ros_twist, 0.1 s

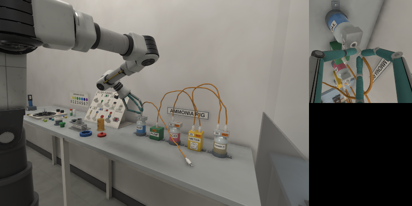R 647 22 168, 60 -33 -73, 72 -16 67, 10, tips 0 -17 199, 8 4 197, -9 3 197. Base. Camera -36 -650 358, 77 62 -14, 63 -77 3

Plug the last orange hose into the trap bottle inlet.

twist: {linear: {x: -0.014, y: 0.006, z: -0.044}, angular: {x: 0.00, y: 0.00, z: 0.00}}
gripper: {position: 0.000}
thumb: {thumb_x: 0.000, thumb_y: 0.000, thumb_z: 0.000}
index: {index_x: 0.000, index_y: 0.000, index_z: 0.000}
middle: {middle_x: 0.000, middle_y: 0.000, middle_z: 0.000}
cmd_vel: {linear: {x: 0.000, y: 0.000}, angular: {z: 0.00}}
